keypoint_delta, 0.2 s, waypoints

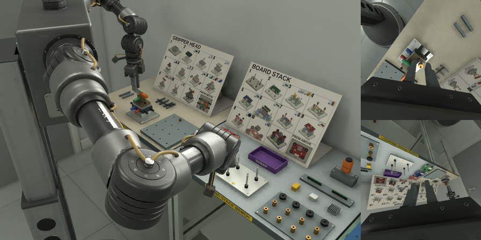R 76 667 802, -2 71 71, -100 1 -3, 21. L -217 773 1481, -1 100 0, 32 0 95, 22. Base. Camera 1774, -1 54 84, 100 1 0

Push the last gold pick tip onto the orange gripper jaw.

R500500500 L502483499 B500500500
